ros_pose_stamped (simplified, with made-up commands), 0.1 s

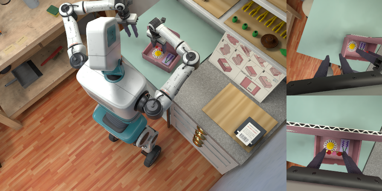R 472 30 108, 7 0 -100, -4 -100 0, 69. L 438 208 163, 0 -18 -98, 34 -92 17, 40. Base. Camera -258 -545 1530, 26 30 -92, 58 -81 -10
right_pose: {position: {x: 0.4716, y: 0.0297, z: 0.1078}, orientation: {x: -0.999, y: 0.020, z: -0.035, w: 0.000}}
right_gripper: {position: 0.0694}
left_pose: {position: {x: 0.4379, y: 0.2082, z: 0.1627}, orientation: {x: 0.981, y: 0.174, z: -0.014, w: 0.088}}
left_gripper: {position: 0.0398}
base: {forward: 0.0000, left: 0.0000, turn_left: 0.000}

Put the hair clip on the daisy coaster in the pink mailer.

right_pose: {position: {x: 0.4831, y: 0.0502, z: 0.0709}, orientation: {x: -0.999, y: 0.002, z: -0.035, w: 0.001}}
right_gripper: {position: 0.0669}
left_pose: {position: {x: 0.4380, y: 0.2079, z: 0.1626}, orientation: {x: 0.981, y: 0.174, z: -0.014, w: 0.089}}
